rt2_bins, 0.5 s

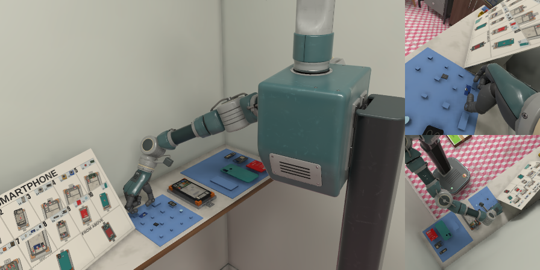R 617 -16 874, -11 1 -99, 19 98 -1, 20, tips 16 22 107, 17 71 107, 6 43 75, -10 40 66, -21 39 60. Base. Camera -190 711 1630, 54 -74 -41, -82 -57 -5

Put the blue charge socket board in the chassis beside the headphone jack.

0 128 128 107 128 128 126 203 128 128 128 128 128 128 128 128 128 128 128 128 128 128 128 128 128 128
